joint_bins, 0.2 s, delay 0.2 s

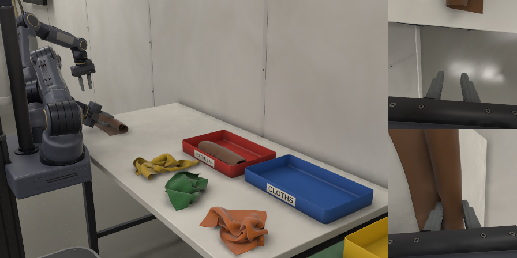R joints -82 83 -20 81 -72 45 44, 415 263 832, 87 1 -50, 50 0 87, 33. L joints 58 22 28 85 -28 61 -113, 413 526 942, 10 1 -100, -100 0 -10, 30. Torso joints 482. Base. Camera -380 -1702 1504, 51 79 -33, 84 -55 -2

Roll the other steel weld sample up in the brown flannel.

134 127 137 127 120 135 129 101 128 128 128 128 128 128 128 70 128 128 128 128
